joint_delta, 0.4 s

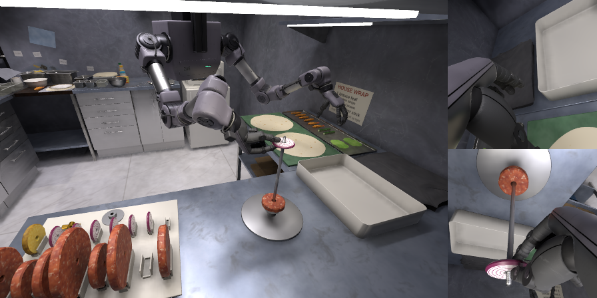R joints 46 6 79 56 -98 153, 694 -135 303, 56 83 -3, -30 17 -94, 0, tips 15 37 124, 21 53 125, 5 45 62, -12 43 56, -28 40 51. L joints 28 27 95 26 -86 2, 592 424 207, 0 0 -100, -100 0 0, 96, tips 15 12 123, 26 -105 124, 5 -106 125, -16 -106 122, -40 -102 103. Torso joints 573. Base. Camera 1020 -592 590, -67 55 -50, 63 78 1

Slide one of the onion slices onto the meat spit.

R454494412488582393500t503514495i499488495m500500500r500500500l500500500 L500500500500500500500
